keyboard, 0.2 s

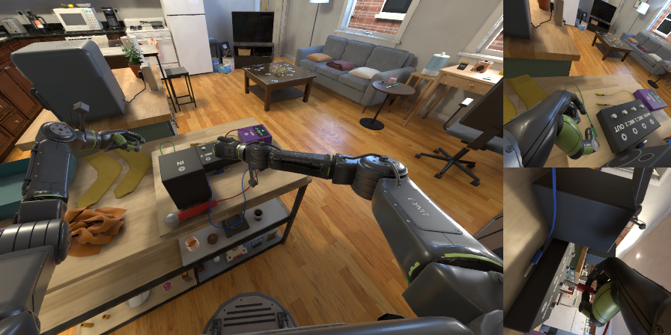R -110 427 533, -19 41 89, -98 -11 -16, 2, tips 17 33 107, 19 56 109, 6 45 62, -10 42 56, -22 42 51. L -409 404 508, 78 61 12, 30 -21 -93, 16, tips 17 -25 106, 17 -68 107, 6 -43 74, -10 -40 66, -22 -39 59. Base. Camera 577, 0 72 70, 100 0 0

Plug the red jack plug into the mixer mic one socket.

R> a16 f2 w18 i4 q6 l4 x2
